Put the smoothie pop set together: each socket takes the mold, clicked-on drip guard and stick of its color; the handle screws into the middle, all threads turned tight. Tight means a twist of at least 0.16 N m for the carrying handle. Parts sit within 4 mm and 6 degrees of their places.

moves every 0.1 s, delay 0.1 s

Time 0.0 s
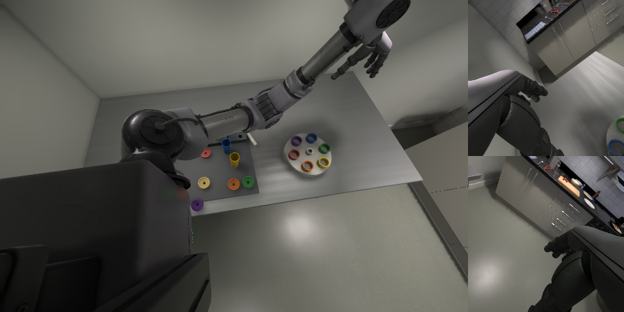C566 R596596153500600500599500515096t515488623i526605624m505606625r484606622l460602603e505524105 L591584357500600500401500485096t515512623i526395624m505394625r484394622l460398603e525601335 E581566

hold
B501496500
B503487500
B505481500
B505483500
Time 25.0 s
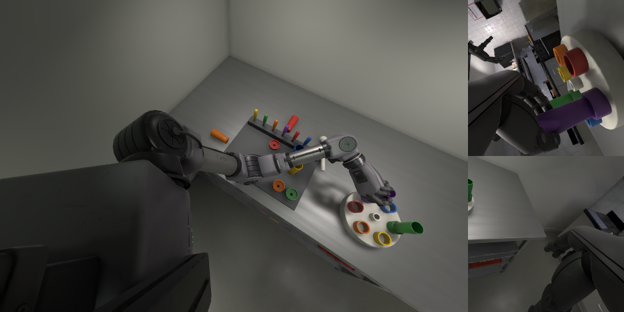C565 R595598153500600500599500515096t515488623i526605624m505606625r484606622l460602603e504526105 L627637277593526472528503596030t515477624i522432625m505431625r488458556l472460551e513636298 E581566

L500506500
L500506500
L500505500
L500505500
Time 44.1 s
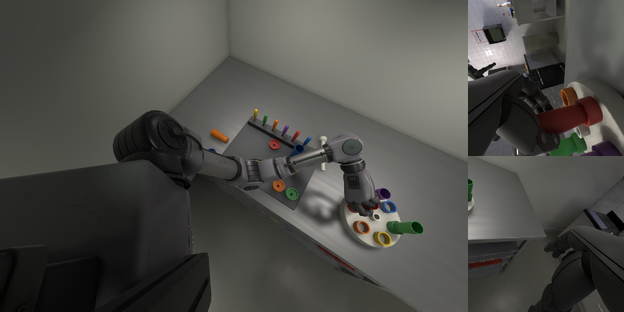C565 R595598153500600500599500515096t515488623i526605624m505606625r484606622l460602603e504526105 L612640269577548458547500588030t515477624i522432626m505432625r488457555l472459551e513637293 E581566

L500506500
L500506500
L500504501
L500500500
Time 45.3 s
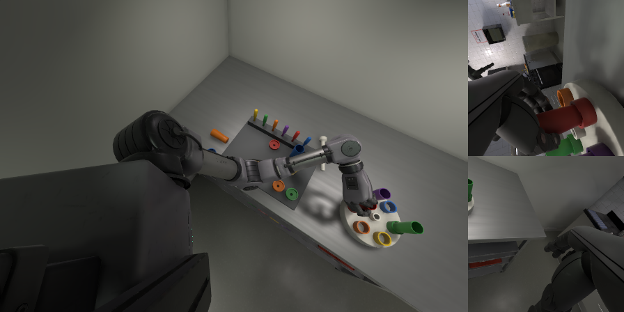C565 R595598153500600500599500515096t515488623i526605624m505606625r484606622l460602603e504526105 L612641269577548459547500588031t515478624i522432626m505431625r488457555l472459551e513637293 E581566

hold
Li500499500m500499500
Lt500501500i500499500m500499500
Lt500503500i500497500m500496500
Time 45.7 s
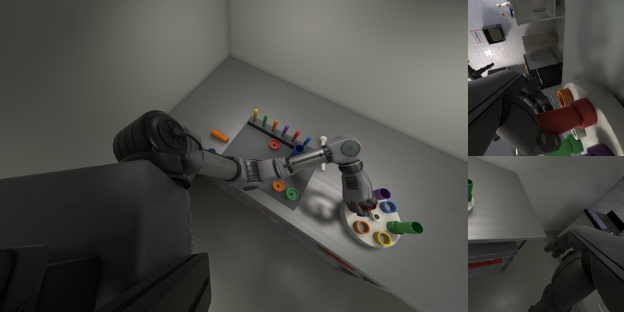C565 R595598153500600500599500515096t515488623i526605624m505606625r484606622l460602603e504526105 L612641269577548459547500588034t515479624i523430626m505430625r488457555l472459551e513637293 E581566

Lt500507500i501492500m500493500r500502503l500501503
Li501492499m500493500r500501505l500501504
Lt500503500r500501505l500501504
Lr500501506l500501504
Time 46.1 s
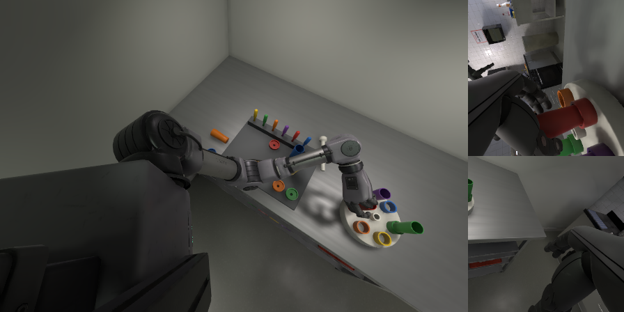C565 R595598153500600500599500515096t515488623i526605624m505606625r484606622l460602603e504526105 L612641269577548459547500588048t515486624i523422625m505422625r488458560l472461554e513637293 E581566

L500499501i500499500m500499500r500501505l500501504
L496492503t500502500i500497500m500497500r500501504l500501504
L491485506500499501500l500501503
L485481511500497504500r500501501
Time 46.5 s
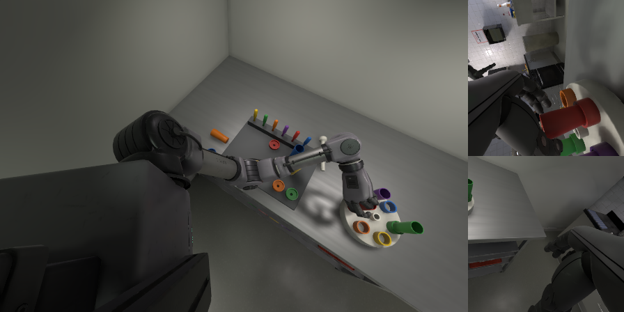C565 R595598153500600500599500515096t515488623i526605624m505606625r484606622l460602603e504526105 L610638270578548459547500588052t514487624i524420625m505420625r489459565l473462559e512637294 E581566

L480480517500495507500
L478486521499492510500
L480495523499489513500
L482500522499488514500
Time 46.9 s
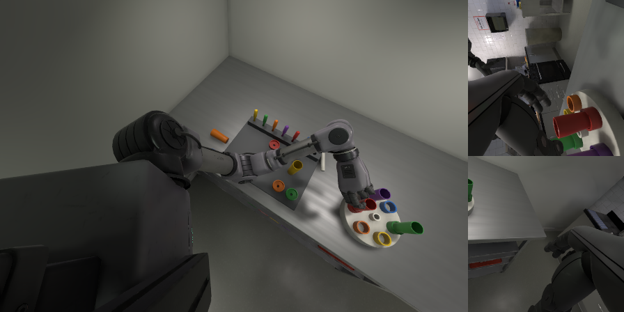C565 R595598153500600500599500515096t515488623i526605624m505606625r484606622l460602603e504526105 L601633279574559468535506593053t514487624i524419625m505419625r489460566l473462560e507640301 E581566

L483500522500489514500
L484500520500489513500
L485499520499488513500
L485500519499488514500
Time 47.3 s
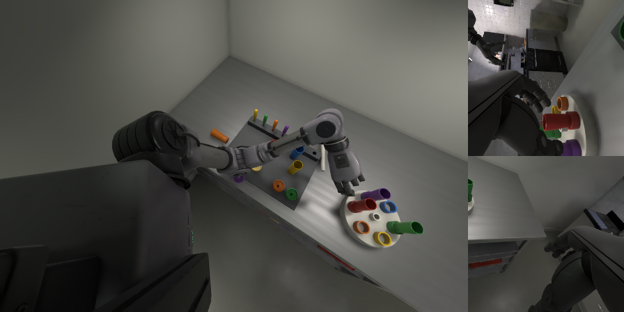C565 R595598153500600500599500515096t515488623i526605624m505606625r484606622l460602603e504526105 L594633288565573480516513598053t514487624i524419625m505419625r489460566l473462560e502641309 E581566

L486499519500489514500
L487499518500489514500
L486500519499488514500
L486500519499488514500
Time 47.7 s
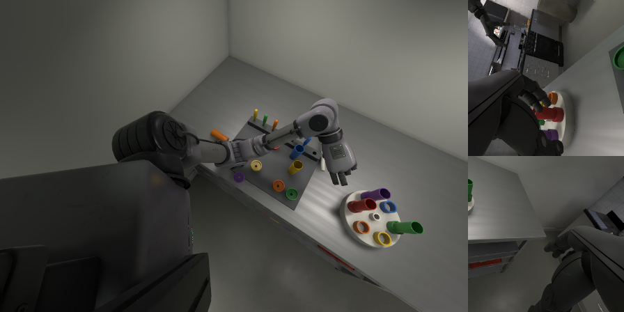C565 R595598153500600500599500515096t515488623i526605624m505606625r484606622l460602603e504526105 L587633297551585489496515599053t514487624i524419625m505419625r489460566l473462560e499640316 E581566

L487500518500489513500
L487500518500489513500
L486501519499489514500
L486500520499488514500
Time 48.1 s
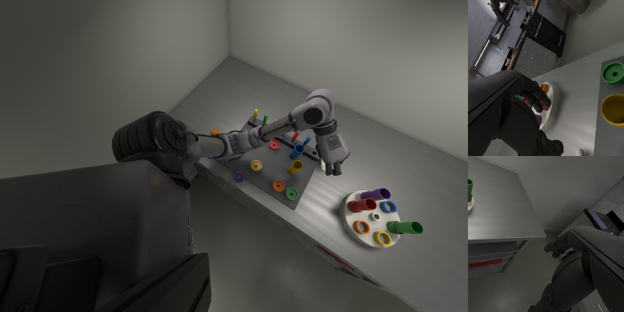C565 R595598153500600500599500515096t515488623i526605624m505606625r484606622l460602603e504526105 L580634305534594496476513596053t514487624i524419625m505419625r489460566l473462560e497637324 E581566

L486500521500488514500
L485501522500489514500
L484501523499489513500
L483501524499489513500
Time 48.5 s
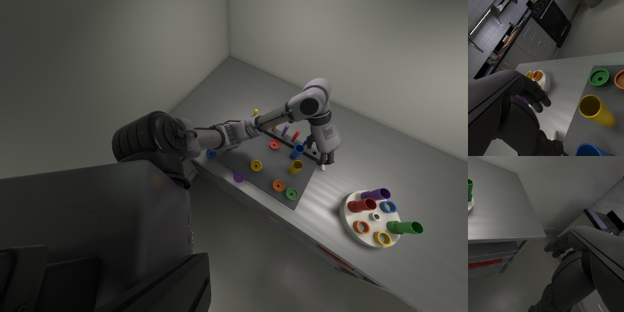C565 R595598153500600500599500515096t515488623i526605624m505606625r484606622l460602603e504526105 L573634315514599499458507590053t514487624i524419625m505419625r489460566l473462560e493633334 E581566

L483502523500490512500
L488504517500493509500
L492507511500496505500
L496505504500498502500
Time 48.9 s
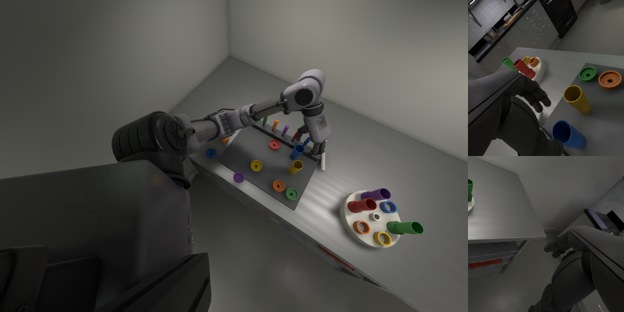C565 R595598153500600500599500515096t515488623i526605624m505606625r484606622l460602603e504526105 L567636323501600500447500585053t514487624i524419625m505419625r489460566l473462560e488630341 E581566

hold
hold
L501505500
L501511500
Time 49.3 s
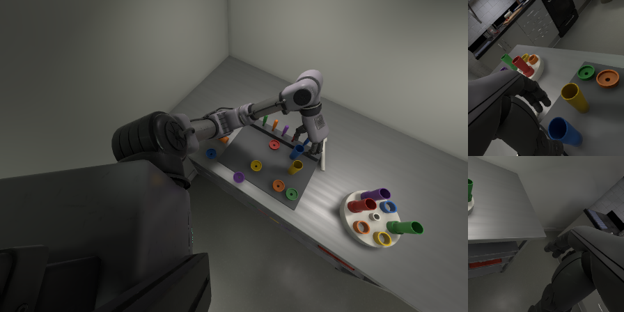C565 R595598153500600500599500515096t515488623i526605624m505606625r484606622l460602603e504526105 L567637323500600500447500585053t514487624i524419625m505419625r489460566l473462560e487630341 E581566

L500516500500501500500
L500517500t501498500i500502500m500501500
L500515500t501494500i500505500m500505500
L500511500
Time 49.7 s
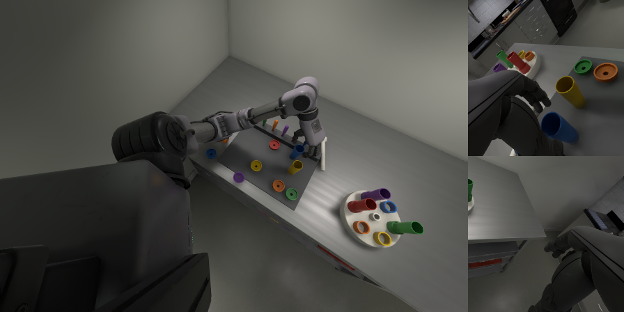C565 R595598153500600500599500515096t515488623i526605624m505606625r484606622l460602603e504526105 L567644323500600500448500585049t515485624i523421625m505421625r489460566l473462560e485633339 E581566

Lt500495500i500505500m500504500
Lt500496500i500504500m500504500
L500500500t500497500i500504500m500504500
Lt500496500i500504500m500504500
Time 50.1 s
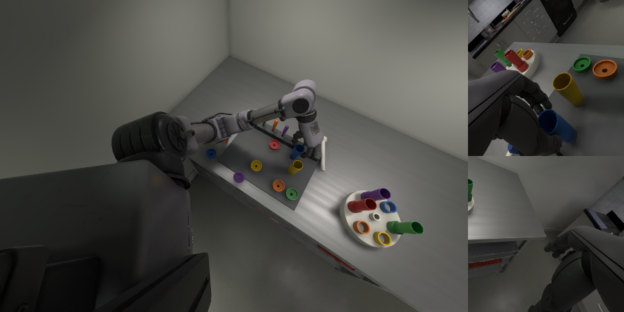C565 R595598153500600500599500515096t515488623i526605624m505606625r484606622l460602603e504526105 L567645323500600500447500585038t515480624i523427625m505427625r489460566l473462560e485633338 E581566

Lt500496500i500504500m500504500
Lt500496500i500504500m500504500
Lt500501500i500499500m500504500
Lm500504500
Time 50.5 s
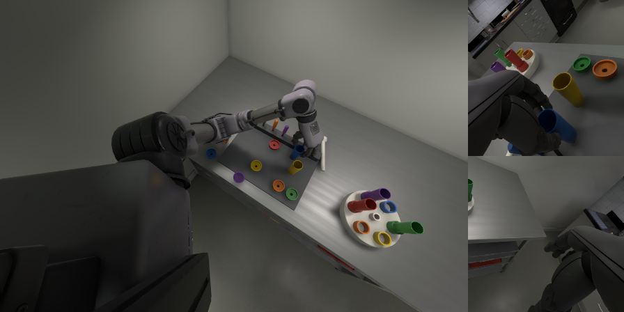C565 R595598153500600500599500515096t515488623i526605624m505606625r484606622l460602603e504526105 L567645323500600500447500585033t515478625i523429625m505431625r489460566l473462560e485633338 E581566

Lt500494499i500502500m500501500
Lt501488498i500505499m500502499r500500497l500500497
L501499500t500491498i500504499m500500499
L502491499t500493499m500503499r500500497
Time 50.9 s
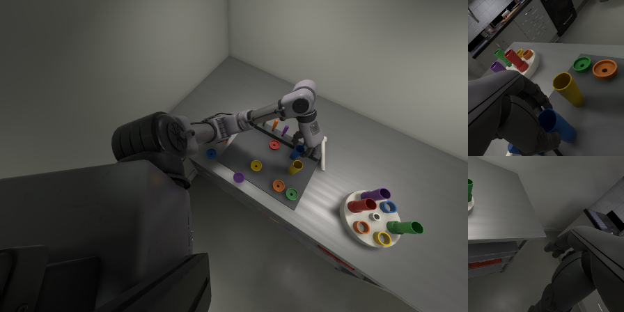C565 R595598153500600500599500515096t515488623i526605624m505606625r484606622l460602603e504526105 L567645323500600500447500585031t515476624i523429625m505430625r489460563l473462557e485633338 E581566

L506483498500498500500t500493499i500504500m500504499r500500497l500500498
L520480494500496500500t501491498i500505499l500500498
L536482488500494500500r500500497l500500498
L546485483500493500500t501489498i500506499m500506498r500499497l500500498
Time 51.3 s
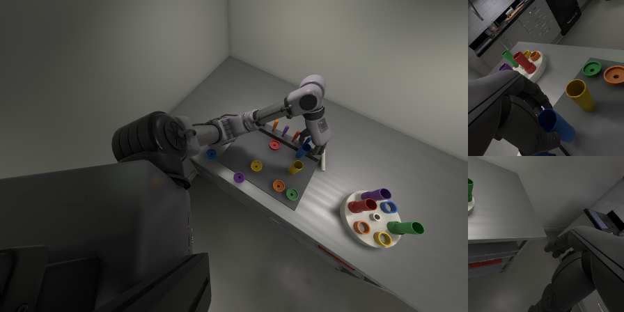C565 R595598153500600500599500515096t515488623i526605624m505606625r484606622l460602603e504526105 L575638320500600500443500582031t515476624i523429625m505431625r489460560l473462555e497633331 E581566

L548490483500492500500t501488498i499507499l500499498
L550492482500491500500t501487497i499508499m500507498r500499498l500499498
L551493482501490500500t502486497r500499498l500499498
L550494483501490500500l500499498
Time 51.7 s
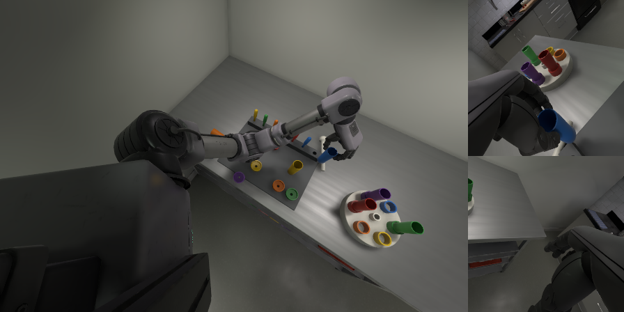C565 R595598153500600500599500515096t515488623i526605624m505606625r484606622l460602603e504526105 L596634313499600499433500574030t515476624i523430625m505431625r488459557l473461553e518628313 E581566

L549494483501490499500r500499499
L549494482501490499500r500499499l500499499
L550494480501489499500
L550494478501489499500
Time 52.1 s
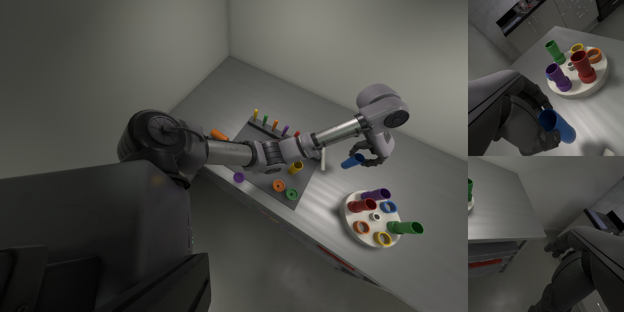C565 R595598153500600500599500515096t515488623i526605624m505606625r484606622l460602603e504526105 L618631305499600499422500563030t515476624i523430625m505431625r488458556l472460551e532616300 E581566

L547494475501489499500
L544495471500490499500
L540496466500490499500
L532497459501490499500
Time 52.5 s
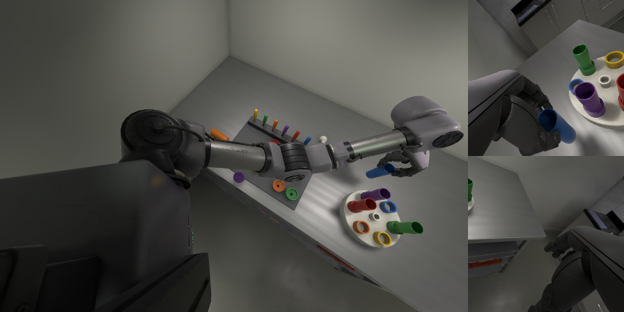C565 R595598153500600500599500515096t515488623i526605624m505606625r484606622l460602603e504526105 L636629293499600499414499550030t515476624i523430625m505431625r488457556l472460551e542601290 E581566

L523498454501491499500
L514501452500492499500
L509502455500493499500
L505505467
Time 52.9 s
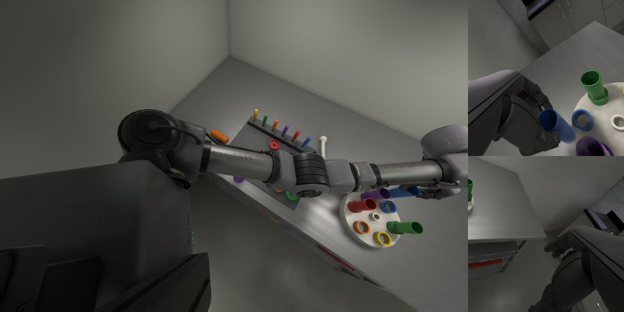C565 R595598153500600500599500515096t515488623i526605624m505606625r484606622l460602603e504526105 L643629273499600500408500540030t515476624i523430625m505431625r488457556l472460551e544594277 E581566

L503507480500498499500
L501505492
hold
L500500501
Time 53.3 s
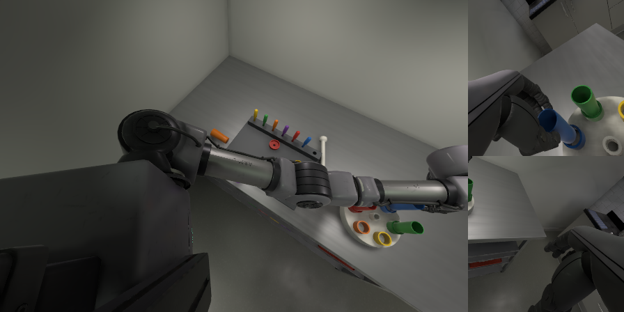C565 R595598153500600500599500515096t515488623i526605624m505606625r484606622l460602603e504526105 L644630268500600500407500538030t515476624i523430625m505431625r488457556l472460551e544594274 E581566

hold
hold
L499502501499500500500
L498505501498500500500
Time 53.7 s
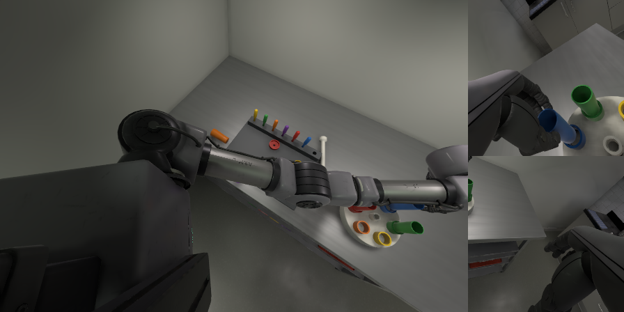C565 R595598153500600500599500515096t515488623i526605624m505606625r484606622l460602603e504526105 L644631268500600499407501538030t515476624i523430625m505431625r488457556l472460551e543595274 E581566

L498509501
L499510500
L500510500
L501510500
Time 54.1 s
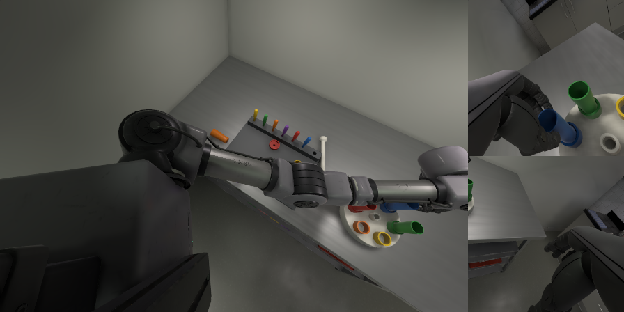C565 R595598153500600500599500515096t515488623i526605624m505606625r484606622l460602603e504526105 L644635268500600498407501538030t515476624i523430625m505431625r488457556l472460551e543597275 E581566

L500509500
L500508500
L500505500
hold
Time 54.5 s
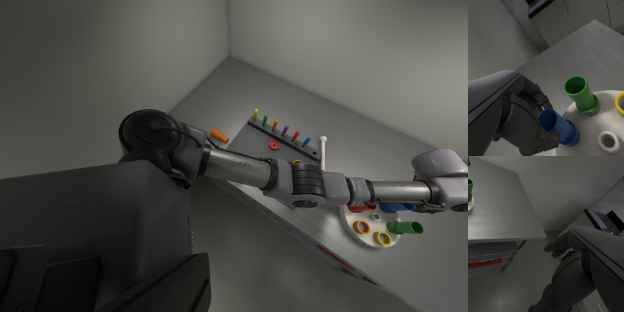C565 R595598153500600500599500515096t515488623i526605624m505606625r484606622l460602603e504526105 L644638269500600498407501538030t515476624i523430625m505431625r488457556l472460551e542597275 E581566

hold
L500501500t500493499i500504499m500503499
Lt499500500i500501500m500501500
Lt500501500i500499500m500499500
hold
Lt501500500i500499500m500499500
Lt500501500i500499500m500498500
Lt500505500i501495500m500495500r500500501
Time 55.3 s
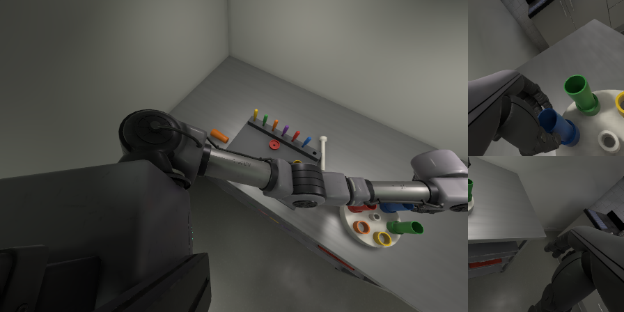C565 R595598153500600500599500515096t515488623i526605624m505606625r484606622l460602603e504526105 L644638269500600498407501538034t516478625i523428626m505429625r488457556l472460551e542597275 E581566

L500496500t500508500i501493500m500492500r500502505l500501504
L500489500t500506500r500501505
L500482500i500498500r500501505l500501504
L500478500r500501505l500501504
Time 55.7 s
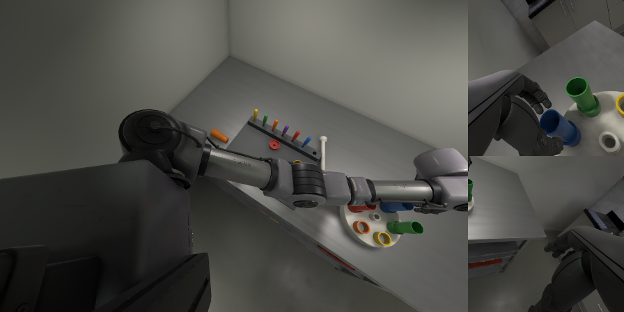C565 R595598153500600500599500515096t515488623i526605624m505606625r484606622l460602603e504526105 L644634269500600498407501538048t515485625i523422626m505422625r488459561l473461555e543597275 E581566

L500481500r500501505l500501504
L500486500
L500493500l500501502
hold
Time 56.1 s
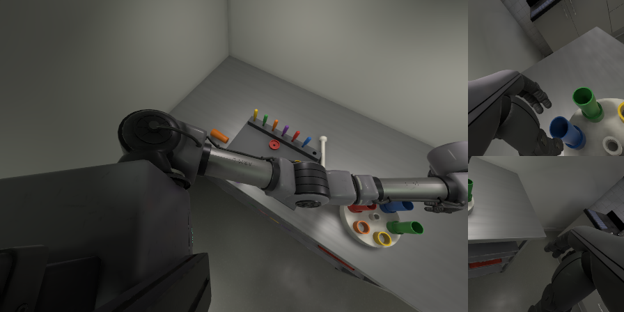C565 R595598153500600500599500515096t515488623i526605624m505606625r484606622l460602603e504526105 L644628269500600498407501538048t515485625i523422626m505422625r489460566l473462559e543595274 E581566

hold
hold
L500500500 B501496503
B502488508
B503479515
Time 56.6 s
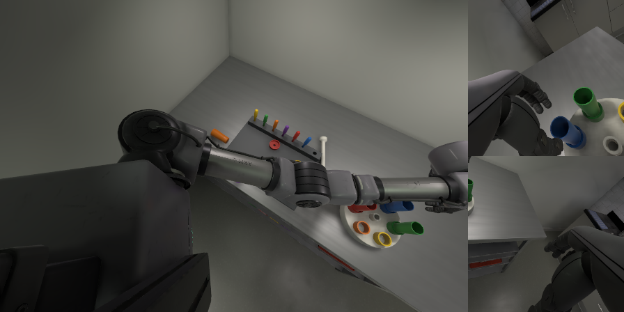C565 R596598152500600500599500515096t515488623i526605624m505606625r484606622l460602603e505526104 L644628269500600498407501537048t515485625i523422626m505422625r489460566l473463559e544595273 E581566

B505470521
B507462526
B509455532
B510449537
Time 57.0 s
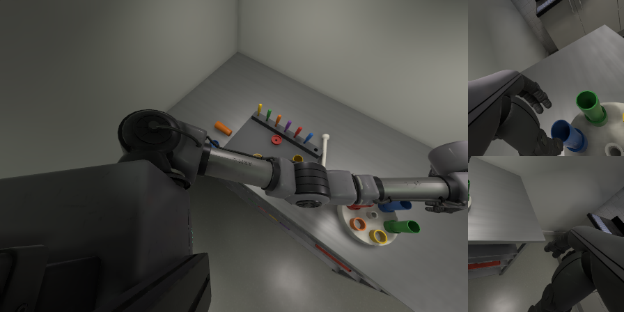C566 R596597150500600500599500517096t515488623i526605624m505606625r484606622l460602603e506525101 L643627267500600498407501536048t515485625i523422626m505422625r489460566l473463559e542594271 E581566

B511442541
B511439543
B512436545
B514434547
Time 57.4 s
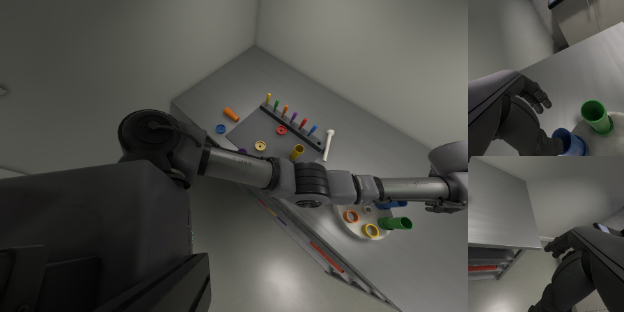C566 R598598150500600500598500518096t515488623i526605624m505606625r484606622l460602603e508526100 L642628267500600498406501535048t515485625i523422626m505422625r489460566l473463559e542595270 E581566

B514433548
B514433548
B513435547
B513436546
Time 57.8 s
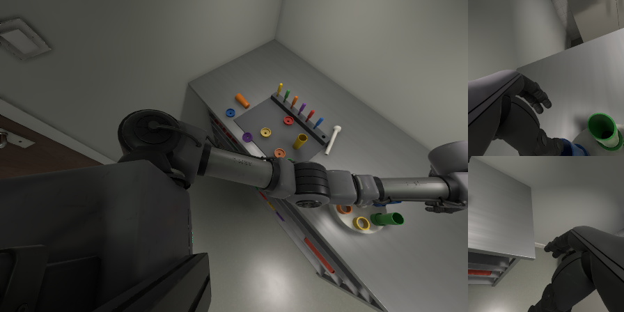C566 R599597151500600500598500519096t515488623i526605624m505606625r484606622l460602603e511525100 L643628269500600498406501534048t515485625i523422626m505422625r489460566l473463559e543594270 E581566

B511441542
B510446538
B509452534
B508459529
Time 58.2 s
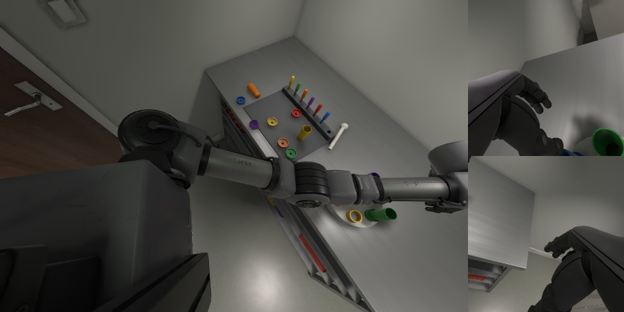C566 R600603149500600500599500517096t515488623i526605624m505606625r484606622l460602603e510531099 L645633265500600498407501536048t515485625i523422626m505422625r489460566l473463559e545600269 E581566

B506466525
B505473519
B503483512
B501492506
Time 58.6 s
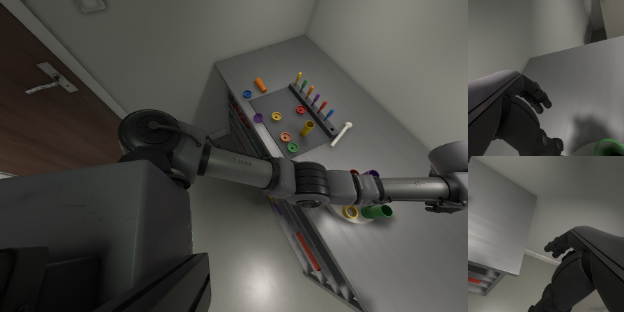C566 R597598151500600500599500515096t515488623i526605624m505606625r484606622l460602603e505526104 L644628267500600498407501537048t515485625i523422626m505422625r489460566l473463559e544595273 E581566

hold
hold
hold
hold
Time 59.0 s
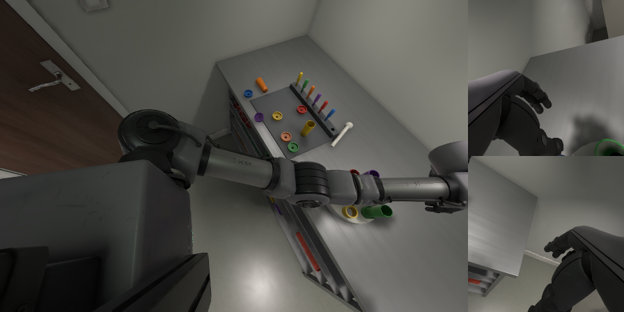C566 R594599153500600500599500515096t515488623i526605624m505606625r484606622l460602603e503527106 L642629269500600498407501538048t515485625i523422626m505422625r489460566l473463559e542595275 E581566

hold
R500497500 L500497500
R500490500e500490500 L500490500e500491500
R500482500e500482500 L500482500e500482500
R501476500e500476501 L501475500e500477500
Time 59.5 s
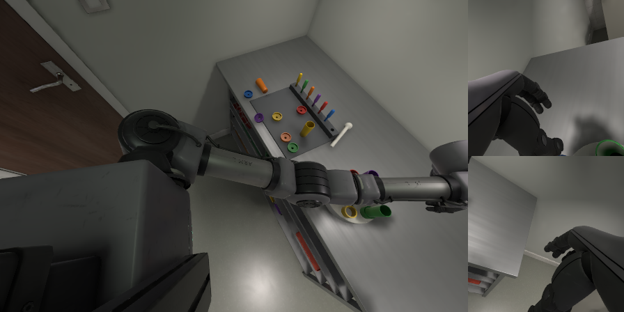C566 R594595153500600500599500515096t515488623i526605624m505606625r484606622l460602603e503523106 L642625269500600498407501538048t515485625i523422626m505422625r489460566l473463559e542592275 E581566

R500476500e499476502 L500476500e501478500
R500477500e499478501 L500477500e500479500
R500479500e500479500 L500479500e500479500
R500480500e500480500 L500480500e500479500
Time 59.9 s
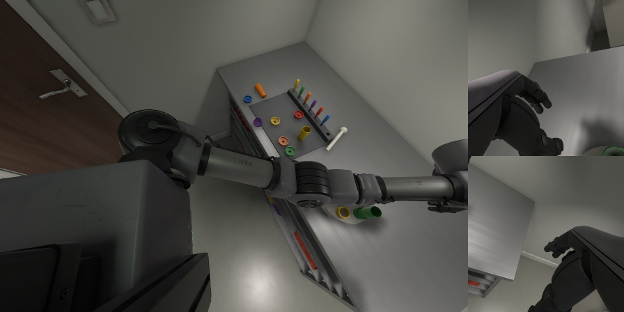C566 R596594154500600500599500516096t515488623i526605624m505606625r484606622l460602603e505522106 L643624270500600498407501537048t515485625i523422626m505422625r489460566l473463559e543592275 E581566

R500480500e500480500 L500481500e500480500
R500482500e501482499 L500483500e500481500
R500489500e502488497 L500489500e499485500
hold
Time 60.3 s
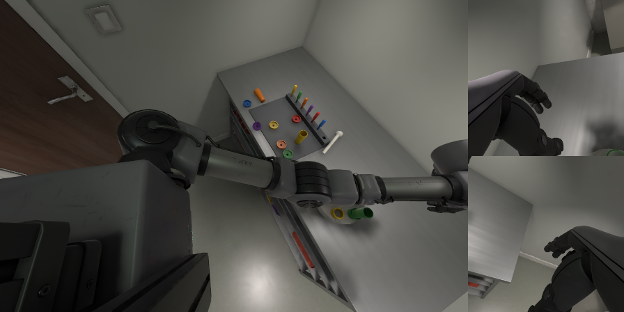C566 R595595153500600500599500515096t515488623i526605624m505606625r484606622l460602603e504524105 L644626268500600498407501538048t515485625i523422626m505422625r489460566l473463559e543592274 E581566

R500501500
hold
hold
hold
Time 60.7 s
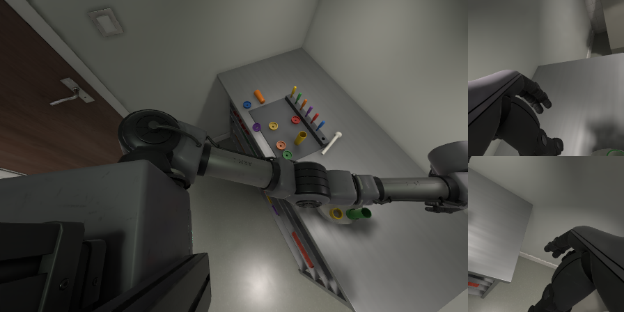C566 R594598153500600500599500515096t515488623i526605624m505606625r484606622l460602603e503526106 L643628269500600498407501538048t515485625i523422626m505422625r489460566l473463559e542595275 E581566

L495501508500499500500t500503500i500497500m500497500
L489503517
L481507528500497500500
L477509536500496500500
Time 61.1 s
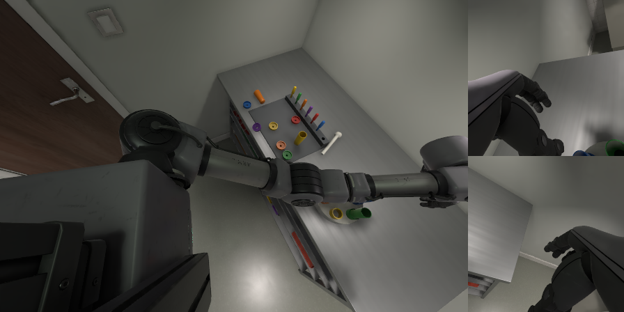C566 R594598153500600500599500515096t515488623i526605624m505606625r484606622l460602603e503526106 L638629276501600498407501536053t515487625i524419626m505419625r489460566l473463559e540603277 E581566

L473511543500495501500
L472511543500495501500
L472511543500495500500
L472511544501495500500
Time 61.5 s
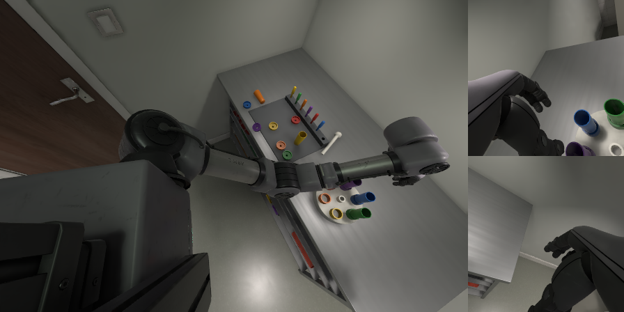C566 R594598153500600500599500515096t515488623i526605624m505606625r484606622l460602603e503526106 L626634294501600498404501528054t515488625i524419626m505419625r489460566l473463559e532617285 E581566

L472511545501494501500
L472511543500494501500
L472511544500494501500
L472511544500494501500
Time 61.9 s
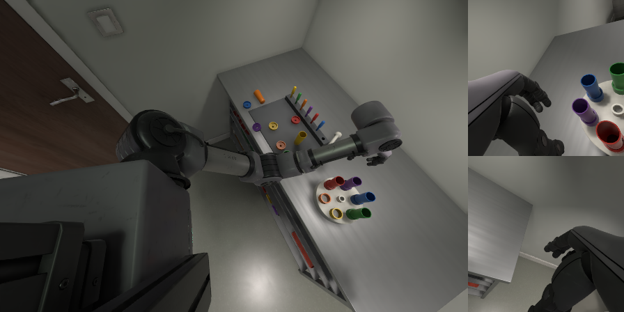C566 R594598153500600500599500515096t515488623i526605624m505606625r484606622l460602603e503526106 L614639314500600499402501520054t515488625i524419626m505419625r489460566l473463559e523627298 E581566

L472511544500493500500
L471512544501493500500
L471512544501493501500
L472511544500493501500
